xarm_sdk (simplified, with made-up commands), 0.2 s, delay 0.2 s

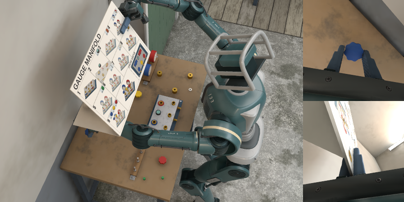R 519 23 641, -3 100 0, -87 -2 50, 3. L 671 207 54, 26 14 -95, 50 -87 0, 38. Base. Camera 80 984 1784, 17 -51 -85, -95 -30 -1
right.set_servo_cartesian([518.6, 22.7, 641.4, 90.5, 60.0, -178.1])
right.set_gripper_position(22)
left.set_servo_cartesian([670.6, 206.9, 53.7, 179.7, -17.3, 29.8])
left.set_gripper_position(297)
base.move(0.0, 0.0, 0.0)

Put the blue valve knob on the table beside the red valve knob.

right.set_servo_cartesian([518.2, 22.8, 642.6, 89.0, 60.0, -179.4])
right.set_gripper_position(0)
left.set_servo_cartesian([585.9, 202.8, 76.3, 179.7, -17.1, 29.8])
left.set_gripper_position(220)
